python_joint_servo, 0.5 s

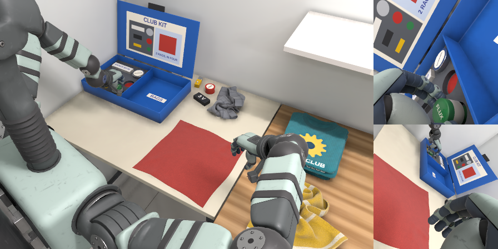R joints 164 59 17 109 22 -47 -95, 440 -248 193, 5 16 -99, 30 94 17, 36, tips 12 15 104, 18 64 105, 3 64 105, -10 64 102. L joints 142 32 1 117 29 34 -10, 514 408 55, 16 25 -96, -90 -36 -24, 26, tips 13 -20 104, 20 -58 105, 5 -58 105, -8 -36 47. Torso joints 639. Base. Camera -47 -505 853, 52 49 -70, 67 -74 -1
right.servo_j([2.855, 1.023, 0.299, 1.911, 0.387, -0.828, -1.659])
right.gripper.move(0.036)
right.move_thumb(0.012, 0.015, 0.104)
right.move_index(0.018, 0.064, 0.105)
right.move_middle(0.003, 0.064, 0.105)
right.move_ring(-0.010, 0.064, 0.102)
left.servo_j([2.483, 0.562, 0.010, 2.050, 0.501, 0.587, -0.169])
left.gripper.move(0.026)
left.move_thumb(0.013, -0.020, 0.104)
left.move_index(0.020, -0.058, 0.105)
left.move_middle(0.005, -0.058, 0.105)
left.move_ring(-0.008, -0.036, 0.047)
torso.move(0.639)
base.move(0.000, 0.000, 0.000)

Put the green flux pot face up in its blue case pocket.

right.move_index(0.018, 0.063, 0.105)
left.servo_j([2.486, 0.560, 0.015, 2.005, 0.501, 0.457, -0.195])
left.gripper.move(0.011)
left.move_thumb(0.014, -0.029, 0.102)
left.move_index(0.019, -0.053, 0.104)
left.move_middle(0.005, -0.054, 0.104)
